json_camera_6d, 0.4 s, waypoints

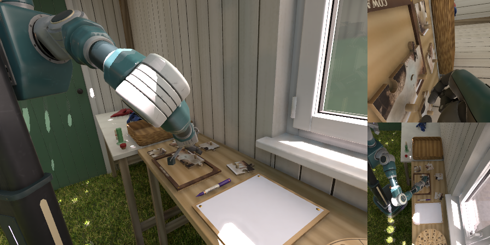R 56 126 816, 60 50 62, -58 -26 77, 11, tips 17 28 106, 18 63 108, 6 45 64, -10 41 57, -22 41 52. Base. Camera 422, -9 -95 -30
{"arm": {"position": [0.056, 0.126, 0.816], "rotation": [-0.551, 0.824, -0.135, -0.578, -0.261, 0.773], "gripper": 0.011, "thumb": [0.017, 0.028, 0.106], "index": [0.018, 0.063, 0.108], "middle": [0.006, 0.045, 0.064], "ring": [-0.010, 0.041, 0.057], "little": [-0.022, 0.041, 0.052]}, "base": [0.000, 0.000, 0.000]}

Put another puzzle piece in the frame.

{"arm": {"position": [0.034, 0.094, 0.857], "rotation": [-0.397, 0.863, -0.313, -0.810, -0.169, 0.562], "gripper": 0.013, "thumb": [0.017, 0.027, 0.106], "index": [0.018, 0.067, 0.108], "middle": [0.006, 0.044, 0.073], "ring": [-0.010, 0.041, 0.063], "little": [-0.021, 0.039, 0.058]}, "base": [0.000, 0.000, 0.001]}
